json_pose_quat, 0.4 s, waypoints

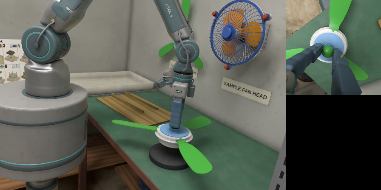R 453 -219 141, 0 1 -100, 60 80 0, 32. Camera 34 -916 481, 36 88 -31, 93 -34 10
{"arm": {"position": [0.453, -0.219, 0.141], "rotation": [0.002, -0.316, -0.949, -0.003], "gripper": 0.032}}

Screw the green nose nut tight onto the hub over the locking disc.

{"arm": {"position": [0.459, -0.233, 0.142], "rotation": [-0.001, -0.720, -0.694, 0.003], "gripper": 0.027}}
